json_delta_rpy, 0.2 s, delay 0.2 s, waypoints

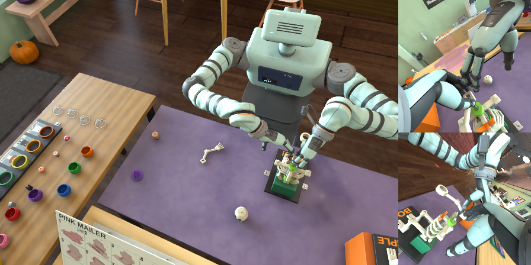R 541 90 279, 0 18 -98, -2 98 18, 73, tips 12 -3 105, 18 83 105, 4 82 105. L 541 157 269, -1 -28 -96, -100 1 1, 14, tips 13 -25 106, 19 -52 104, 3 -52 105. Base. Camera 1059 93 1098, -49 -28 -82, -40 91 -7

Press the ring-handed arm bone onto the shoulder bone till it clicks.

{"right": {"position": {"x": -0.9, "y": -1.9, "z": 0.4}, "rotation": {"roll": 0.3, "pitch": -0.2, "yaw": -0.2}, "grip": 0.89, "thumb": {"thumb_x": 0.1, "thumb_y": 0.9, "thumb_z": -0.1}, "index": {"index_x": -0.1, "index_y": -0.1, "index_z": 0.0}, "middle": {"middle_x": 0.1, "middle_y": 0.2, "middle_z": 0.0}}, "left": {"position": {"x": -0.9, "y": -1.9, "z": 0.6}, "rotation": {"roll": 0.1, "pitch": -0.1, "yaw": -0.5}, "grip": 0.00, "thumb": {"thumb_x": 1.9, "thumb_y": -24.4, "thumb_z": -9.0}, "index": {"index_x": -1.1, "index_y": 14.0, "index_z": -6.0}, "middle": {"middle_x": 0.5, "middle_y": 8.1, "middle_z": -2.7}}, "base": {"forward": -6.6, "left": 53.5, "turn_left": 0.0}}
